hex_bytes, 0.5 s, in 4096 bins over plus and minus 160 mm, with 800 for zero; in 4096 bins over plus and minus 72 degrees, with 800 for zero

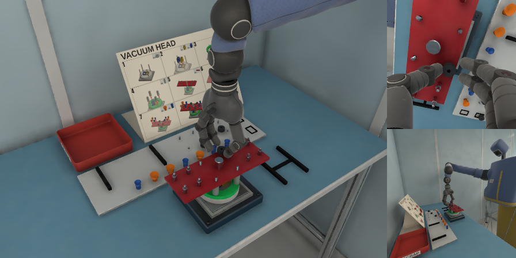R 71 609 685, 0 100 0, -72 0 69, 28, tips 0 -26 176, 15 24 178, -15 24 178. Base. Camera 755, 0 63 78, 100 0 0

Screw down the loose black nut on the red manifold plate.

8CB9DD8018057FE7D4D39800810801800800800800800800800800800
